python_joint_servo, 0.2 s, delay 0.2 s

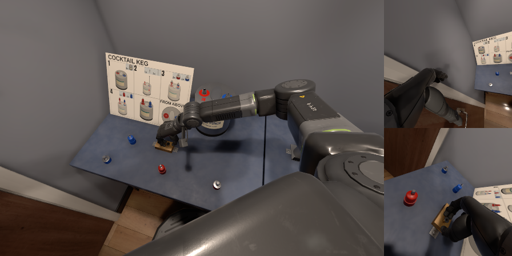R joints 63 41 -96 99 61 -34 7, 427 -77 40, 0 0 -100, 51 86 0, 24, tips 15 27 124, 24 67 125, 6 66 125, -10 40 66, -21 39 59. L joints 9 127 29 99 121 -82 25, 344 355 612, 0 0 -100, -100 0 0, 96, tips 15 12 123, 21 -106 124, 4 -106 125, -13 -107 122, -28 -104 102. Torso joints 379. Base. Head -23 54. Camera 58 -28 661, 53 -23 -81, -40 -92 0
right.servo_j([1.105, 0.707, -1.669, 1.725, 1.059, -0.600, 0.124])
right.gripper.move(0.024)
right.move_thumb(0.015, 0.027, 0.124)
right.move_index(0.024, 0.067, 0.125)
right.move_middle(0.006, 0.066, 0.125)
right.move_ring(-0.010, 0.040, 0.066)
right.move_little(-0.021, 0.039, 0.059)
left.servo_j([0.163, 2.219, 0.507, 1.728, 2.120, -1.426, 0.430])
left.gripper.move(0.096)
left.move_thumb(0.015, 0.012, 0.123)
left.move_index(0.021, -0.106, 0.124)
left.move_middle(0.004, -0.106, 0.125)
left.move_ring(-0.013, -0.107, 0.122)
left.move_little(-0.028, -0.104, 0.102)
torso.move(0.379)
base.move(0.000, 0.000, 0.000)
head.move(-0.408, 0.950)

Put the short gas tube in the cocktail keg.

right.gripper.move(0.013)
right.move_thumb(0.015, 0.033, 0.124)
right.move_index(0.024, 0.059, 0.125)
right.move_middle(0.006, 0.061, 0.125)
right.move_ring(-0.010, 0.040, 0.067)
